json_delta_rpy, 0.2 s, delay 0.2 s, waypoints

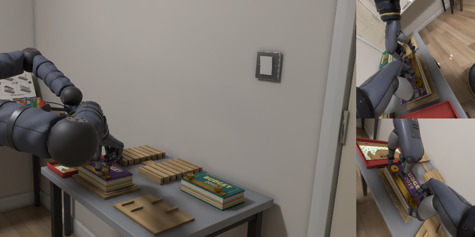R 472 -112 77, 0 -1 -100, 77 64 -1, 19, tips 15 23 124, 15 71 126, 6 44 74, -10 40 66, -21 39 59. L 448 7 77, 1 0 -100, -28 96 0, 18, tips 15 -24 125, 15 -71 125, 6 -43 74, -10 -40 66, -22 -39 59. Base. Camera 104 -1150 482, 50 84 -21, 86 -51 4

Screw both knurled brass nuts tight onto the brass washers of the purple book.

{"right": {"rotation": {"roll": 0.2, "pitch": 0.0, "yaw": 30.2}, "grip": 0.21, "thumb": {"thumb_x": -0.6, "thumb_y": -0.4, "thumb_z": 0.0}, "index": {"index_x": -0.1, "index_y": -0.4, "index_z": 0.0}, "middle": {"middle_x": 0.0, "middle_y": 0.1, "middle_z": 0.2}, "ring": {"ring_x": 0.0, "ring_y": -0.1, "ring_z": -0.4}, "little": {"little_x": 0.3, "little_y": -0.2, "little_z": -0.3}}, "left": {"position": {"x": -0.4, "y": 0.1, "z": 0.0}, "rotation": {"roll": 0.1, "pitch": 0.3, "yaw": 30.2}, "thumb": {"thumb_x": 0.3, "thumb_y": 0.2, "thumb_z": 0.0}, "index": {"index_x": -0.1, "index_y": -0.2, "index_z": 0.0}, "middle": {"middle_x": 0.2, "middle_y": 0.0, "middle_z": 0.0}, "ring": {"ring_x": 0.0, "ring_y": -0.5, "ring_z": -0.9}, "little": {"little_x": 0.4, "little_y": 0.0, "little_z": -0.5}}}
